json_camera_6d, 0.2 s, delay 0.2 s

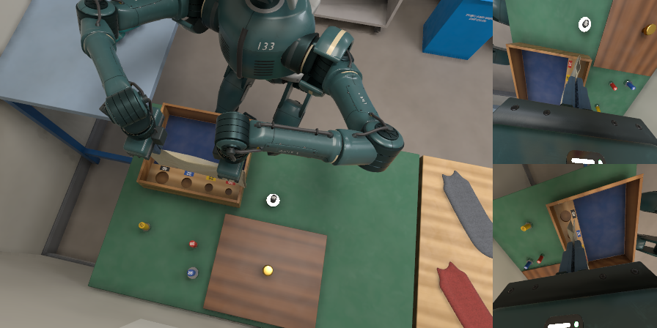R -226 -40 802, 1 32 95, 25 -92 31, 2. L -25 10 783, 0 33 94, -26 91 -32, 2. Base. Camera 961, 0 -32 -95
{"right": {"position": [-0.226, -0.040, 0.802], "rotation": [-0.969, -0.233, 0.084, 0.248, -0.918, 0.311], "gripper": 0.002}, "left": {"position": [-0.025, 0.010, 0.783], "rotation": [0.966, 0.243, -0.088, -0.258, 0.913, -0.316], "gripper": 0.002}, "base": [0.000, 0.000, 0.000]}

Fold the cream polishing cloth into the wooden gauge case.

{"right": {"position": [-0.254, -0.038, 0.801], "rotation": [-0.979, -0.192, 0.068, 0.204, -0.927, 0.314], "gripper": 0.000}, "left": {"position": [-0.049, 0.004, 0.785], "rotation": [0.976, 0.204, -0.072, -0.216, 0.920, -0.328], "gripper": 0.002}, "base": [0.000, 0.000, 0.000]}
